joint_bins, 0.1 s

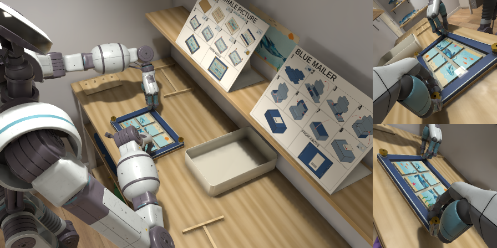R joints 42 28 -71 121 11 -77 49, 453 95 52, 0 1 -100, 87 49 0, 12, tips 19 42 152, 34 73 154, 9 75 154. L joints 45 48 -34 74 92 -84 -89, 644 397 53, 1 -1 -100, 8 100 -1, 12, tips 24 -42 153, 34 -77 154, 9 -73 153. Torso joints 548. Base. Camera -25 -972 1342, 40 61 -68, 86 -51 5

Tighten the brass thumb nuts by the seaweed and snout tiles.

123 121 130 127 114 111 147 0 128 128 128 128 128 128 128 128 128 138 123 119 119 124 110 98 0 128 128 128 127 128 127 128 128 128 128 128 128 128
